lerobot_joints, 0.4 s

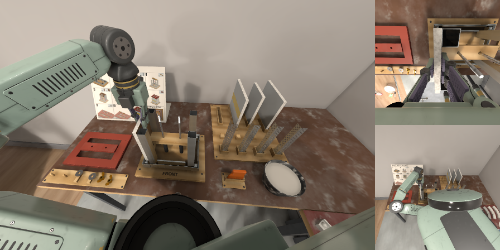R joints -72 112 66 118 59 99 -31, 595 39 197, 0 0 -100, -37 -93 0, 12. Torso joints 612. Base. Head -17 47. Camera 232 -24 529, 65 -20 -73, -30 -95 0
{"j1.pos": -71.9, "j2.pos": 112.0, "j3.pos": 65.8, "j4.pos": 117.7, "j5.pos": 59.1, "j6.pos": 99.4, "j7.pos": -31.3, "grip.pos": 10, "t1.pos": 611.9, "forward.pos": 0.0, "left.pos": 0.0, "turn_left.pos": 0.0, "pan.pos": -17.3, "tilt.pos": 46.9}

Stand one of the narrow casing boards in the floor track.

{"j1.pos": -72.0, "j2.pos": 111.5, "j3.pos": 66.5, "j4.pos": 118.5, "j5.pos": 59.8, "j6.pos": 98.7, "j7.pos": -31.6, "grip.pos": 7, "t1.pos": 612.0, "forward.pos": -0.1, "left.pos": 0.2, "turn_left.pos": 0.0, "pan.pos": -17.3, "tilt.pos": 46.9}
